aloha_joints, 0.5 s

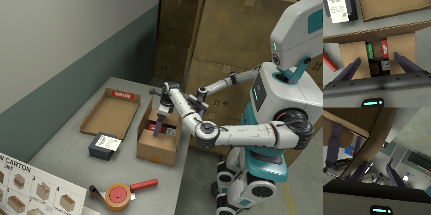R joints 27 47 -55 109 139 -30 -109, 411 15 204, 18 98 -5, -94 15 -30, 70. L joints 78 13 -79 71 69 -90 -124, 568 54 144, 14 0 -99, 1 -100 0, 128. Torso joints 399. Base. Camera 449 847 911, 11 -77 -62, -97 -22 10
[1.362, 0.229, -1.379, 1.242, 1.212, -1.564, -2.156, 1.00, 0.471, 0.818, -0.955, 1.894, 2.420, -0.526, -1.911, 0.54, 0.399, 0.000, 0.000, 0.000]

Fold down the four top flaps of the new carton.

[1.357, 0.229, -1.380, 1.239, 1.213, -1.559, -2.159, 1.00, 0.581, 0.671, -0.970, 1.549, 2.444, -0.781, -1.993, 0.55, 0.398, 0.000, 0.000, 0.000]
